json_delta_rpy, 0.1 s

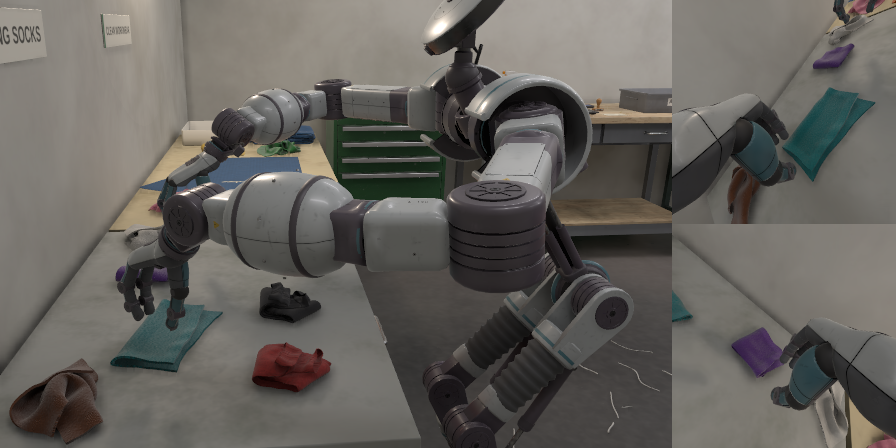R 767 -234 925, 5 1 -100, 98 19 5, 48, tips 22 24 153, 30 92 155, 6 92 154. L 767 294 911, 7 -6 -100, -77 64 -10, 45, tips 21 -25 153, 30 -91 154, 6 -91 155. Base. Camera 586 1332 1394, -12 -95 -30, -99 12 1

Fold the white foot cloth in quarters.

{"right": {"position": {"x": 2.0, "y": -20.0, "z": -0.3}, "rotation": {"roll": -0.4, "pitch": 0.5, "yaw": -0.6}, "grip": 0.41}}
